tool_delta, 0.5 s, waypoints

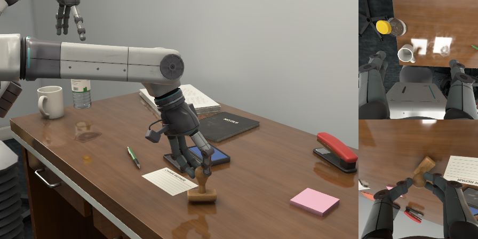R 41 416 860, 38 92 -8, -61 31 73, 21, tips 0 -19 145, 12 18 146, -12 20 147. L -343 212 1429, 0 100 0, 61 0 -79, 126, tips 0 75 145, 12 -74 147, -12 -74 147. Camera 495, 0 33 94, 100 1 0

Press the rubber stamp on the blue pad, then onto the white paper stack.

R475497458490486461485t500515495i500490496m500488496 L500500500500500500500
